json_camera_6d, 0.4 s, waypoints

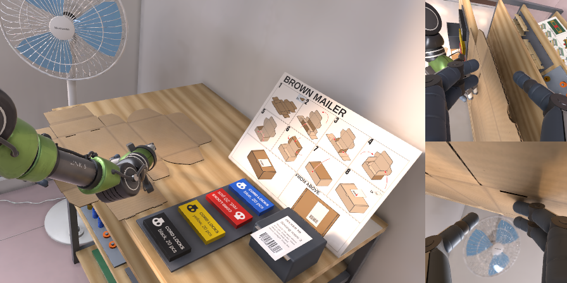R -224 38 995, -37 -7 92, -83 47 -30, 45, tips 0 -32 145, 12 30 146, -12 31 147. L -416 83 913, 79 61 4, -51 62 59, 45, tips 0 31 145, 12 -30 147, -12 -31 147. Base. Camera 1433, 15 -82 -56
{"right": {"position": [-0.224, 0.038, 0.995], "rotation": [0.409, 0.882, 0.232, -0.832, 0.465, -0.302], "gripper": 0.045, "thumb": [0.000, -0.032, 0.145], "index": [0.012, 0.030, 0.146], "middle": [-0.012, 0.031, 0.147]}, "left": {"position": [-0.416, 0.083, 0.913], "rotation": [-0.332, 0.488, -0.807, -0.515, 0.624, 0.588], "gripper": 0.045, "thumb": [0.000, 0.031, 0.145], "index": [0.012, -0.030, 0.147], "middle": [-0.012, -0.031, 0.147]}, "base": [0.000, 0.000, 0.000]}

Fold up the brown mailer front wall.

{"right": {"position": [-0.227, 0.044, 0.997], "rotation": [0.422, 0.878, 0.226, -0.829, 0.474, -0.296], "gripper": 0.049, "thumb": [0.000, -0.032, 0.145], "index": [0.012, 0.038, 0.148], "middle": [-0.012, 0.031, 0.147]}, "left": {"position": [-0.394, 0.067, 0.924], "rotation": [-0.331, 0.490, -0.807, -0.530, 0.611, 0.588], "gripper": 0.045, "thumb": [0.000, 0.032, 0.145], "index": [0.012, -0.030, 0.146], "middle": [-0.012, -0.031, 0.147]}, "base": [0.000, 0.000, 0.000]}
